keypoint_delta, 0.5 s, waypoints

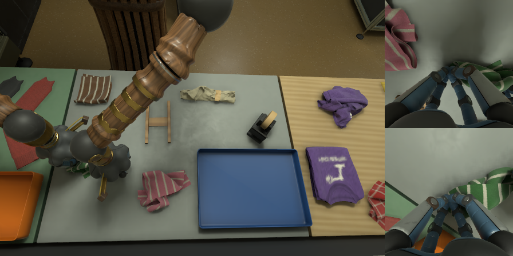R -381 778 194, 0 100 0, 5 0 -100, 0, tips 0 -9 181, 11 -1 179, 1 10 180, -10 1 183. L -215 779 144, 1 100 -1, -69 1 -72, 2, tips 0 12 179, 7 1 182, 0 -10 181, -8 1 179. Base. Camera 800, 6 93 37, 100 -7 0

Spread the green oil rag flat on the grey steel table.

R500503500501499501501499501t500531480i464500473m499462471r539499467 L500501501502500503496500497t500474483i459499469m500539469r537499473 B500500500
